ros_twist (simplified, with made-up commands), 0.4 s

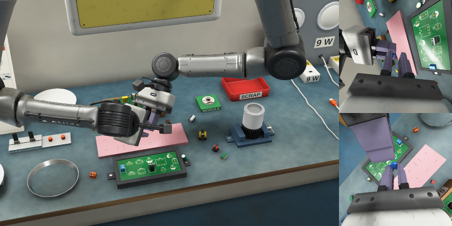R 65 -12 922, -54 45 -71, 64 77 0, 14. L 24 8 952, 55 -45 -71, -54 45 -71, 17. Base. Camera -817 129 1703, 75 -17 -64, -23 -97 0

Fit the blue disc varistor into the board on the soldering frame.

right_twist: {linear: {x: 0.000, y: 0.000, z: 0.000}, angular: {x: 0.00, y: 0.00, z: 0.00}}
right_gripper: {position: 0.000}
left_twist: {linear: {x: 0.009, y: -0.008, z: -0.010}, angular: {x: 0.01, y: 0.02, z: 0.00}}
left_gripper: {position: 0.017}
cmd_vel: {linear: {x: 0.000, y: 0.000}, angular: {z: 0.000}}
